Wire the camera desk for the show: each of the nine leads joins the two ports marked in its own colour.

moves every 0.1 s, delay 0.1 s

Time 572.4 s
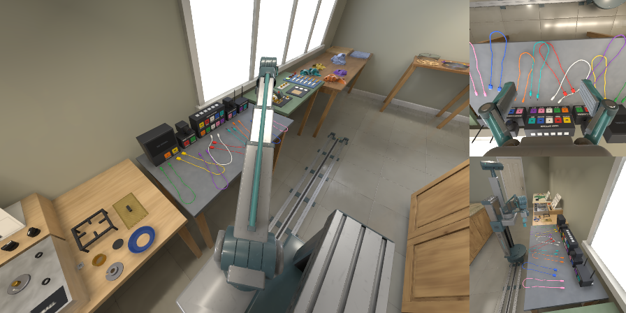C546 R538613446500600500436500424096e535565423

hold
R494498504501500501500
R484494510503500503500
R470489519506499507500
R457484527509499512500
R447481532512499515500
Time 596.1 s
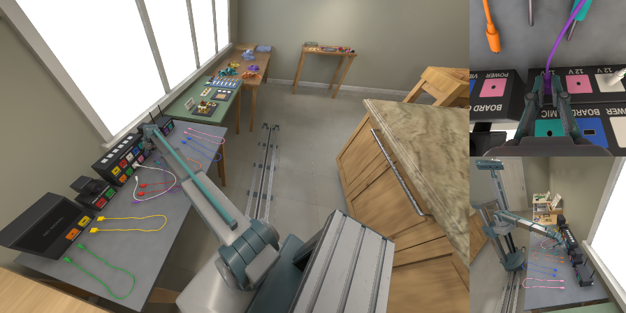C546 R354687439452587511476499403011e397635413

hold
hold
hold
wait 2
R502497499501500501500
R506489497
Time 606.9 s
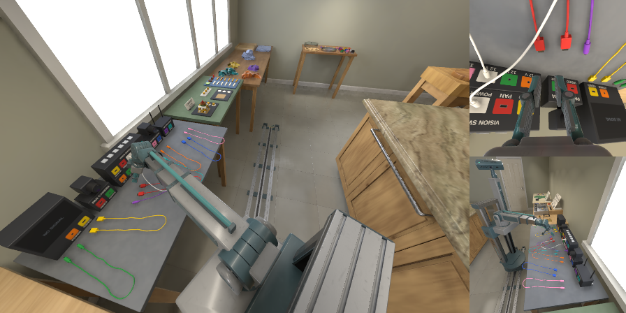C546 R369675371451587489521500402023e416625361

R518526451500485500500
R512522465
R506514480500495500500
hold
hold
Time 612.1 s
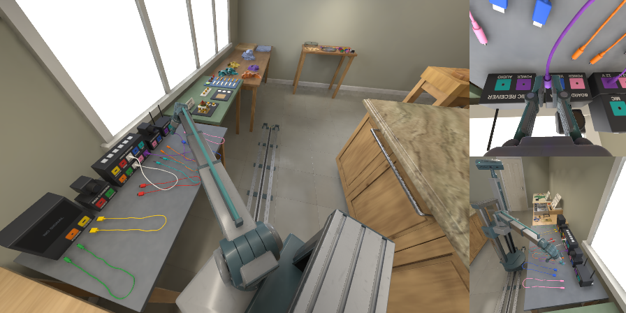C546 R386678485451587510480500402011e425628457

R470527551500504500500
R468523538
R473515522
R483507510
hold
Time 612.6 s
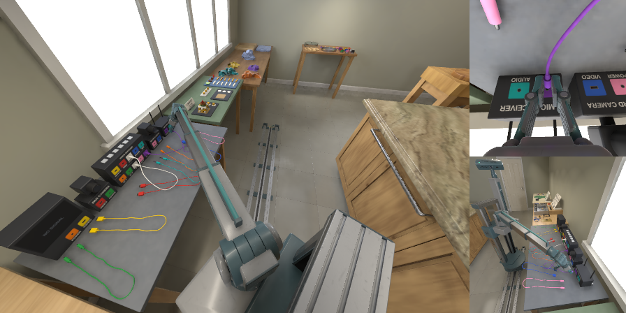C546 R375686500452587511476499403011e414635471

hold
hold
R497502501501500500500
R494502503
R491502503
R489501504
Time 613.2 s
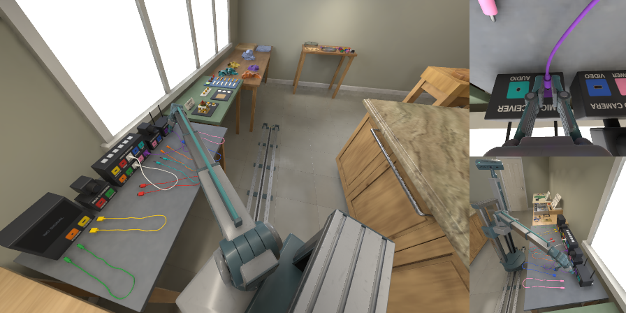C546 R373687501451587512476500403011e412636472

R488501503
R487500503
R487500503
R486500504
R486500504
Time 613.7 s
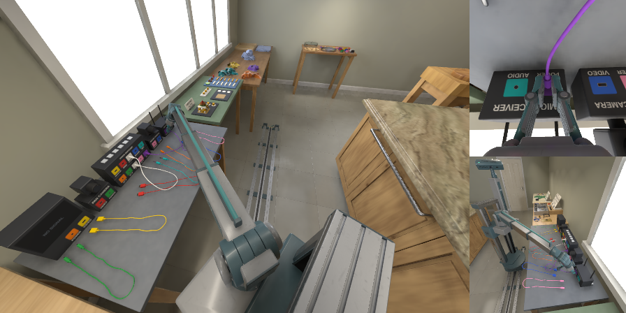C546 R370687502453587512476500403011e408636473

R486501504
hold
hold
R494501502
R498500501
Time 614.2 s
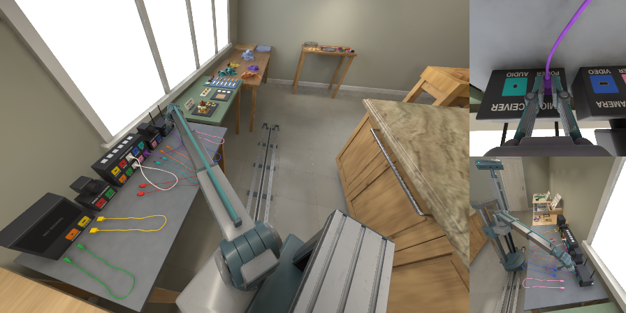C546 R369687502453588512476500403011e407636474

R499500501
hold
hold
R499500500500500500500
hold
hold
hold
R500500500
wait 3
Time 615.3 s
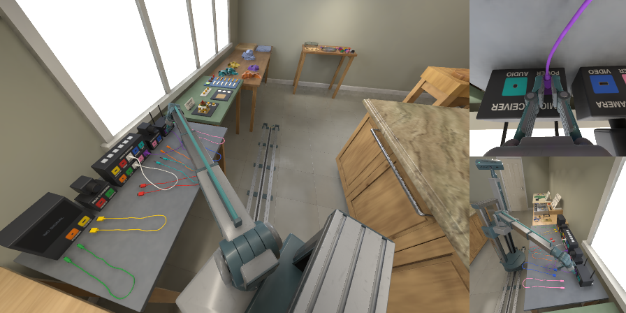C546 R370687502452587512476500403011e408636473

R500500500500500500519
hold
hold
hold
hold
hold
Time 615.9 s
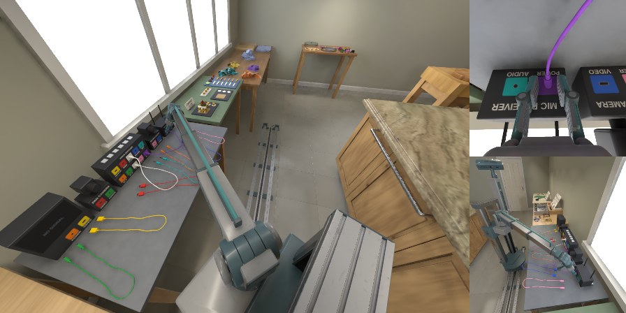C546 R369687502452587512476501403031e408636473

hold
R499500500
R500498500
R505491499500500501500
R514482496500501501500
R531476490500503501500
R546476484500507500500
R559484479500512500500
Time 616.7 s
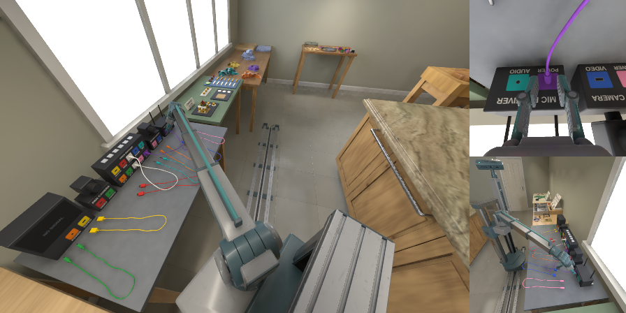C546 R375681500452587513475500403031e416630469

R566493476500516500500
R568500475500518500500
R569504475500519500500
R566506475500518500500
R562508477500516499500
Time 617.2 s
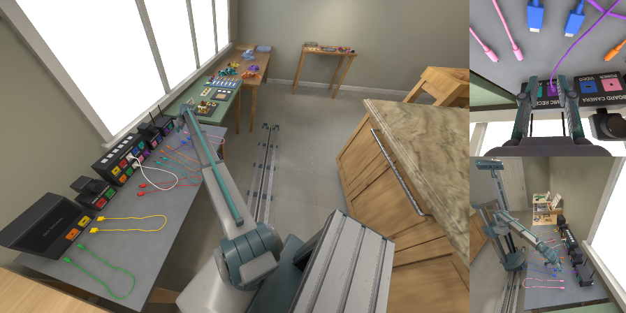C546 R401679491456586524453500411031e439629453

R549510482500512499500
R535512488500508499500
R519509494
R508505497
hold
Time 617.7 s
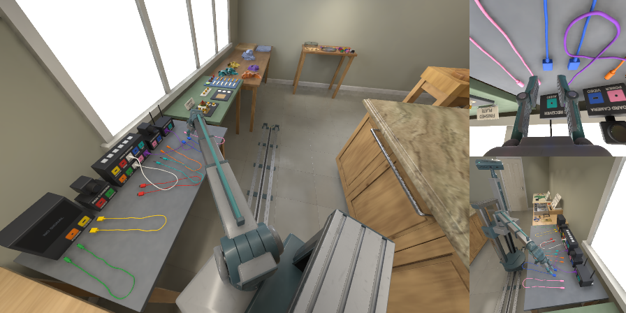C546 R418683485460587530442501419031e450632444

hold
hold
R496508502
R492516505500500501500
R488525508
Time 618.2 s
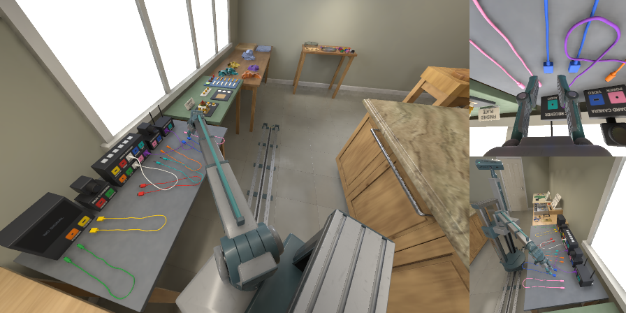C546 R418685485460587530441501419031e449634445

R486529509
R487527508
R490521507
R494513504
hold
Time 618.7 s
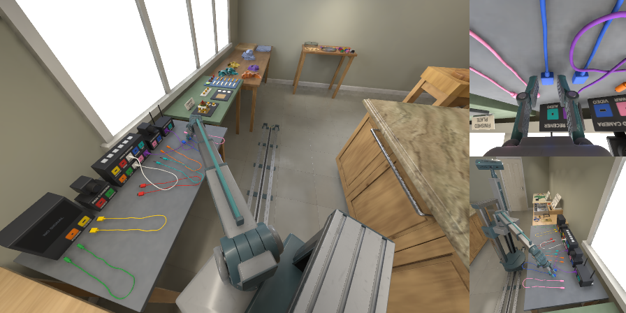C546 R413695488459586530441500419031e445643448

hold
hold
R500500500500500500469
hold
hold
hold
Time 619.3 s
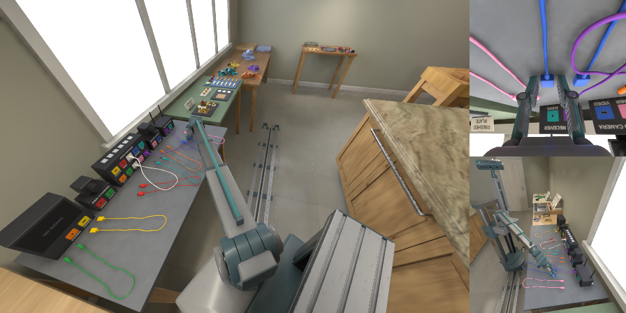C546 R413695488459586530441500419023e445643448

hold
hold
R500498500
R501488499
R499478498
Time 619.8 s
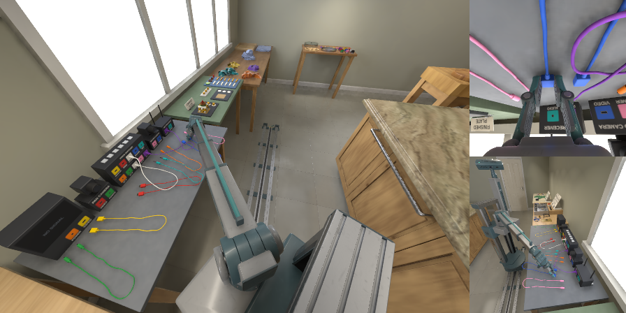C546 R413694488459586530441500419020e445642448

R490470494500497500500
R476470489500493500500
R459478484500487500500
R445487480500482500500
R437495478499478500500
